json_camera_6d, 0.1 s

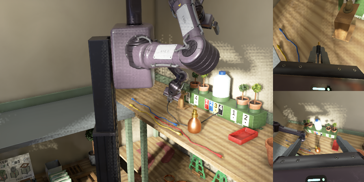R 302 -273 1212, 44 22 87, 84 24 -49, 110. L 233 64 1901, -5 46 89, 89 42 -17, 12. Base. Camera 758, -4 -95 -32
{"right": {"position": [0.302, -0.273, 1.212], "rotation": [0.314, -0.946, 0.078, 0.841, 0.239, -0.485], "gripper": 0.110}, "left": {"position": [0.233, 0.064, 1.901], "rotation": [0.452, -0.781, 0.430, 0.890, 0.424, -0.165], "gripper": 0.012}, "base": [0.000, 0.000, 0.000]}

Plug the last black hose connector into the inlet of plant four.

{"right": {"position": [0.302, -0.272, 1.211], "rotation": [0.314, -0.946, 0.077, 0.841, 0.240, -0.485], "gripper": 0.110}, "left": {"position": [0.255, 0.067, 1.888], "rotation": [0.529, -0.757, 0.383, 0.848, 0.489, -0.205], "gripper": 0.000}, "base": [0.000, 0.000, 0.000]}
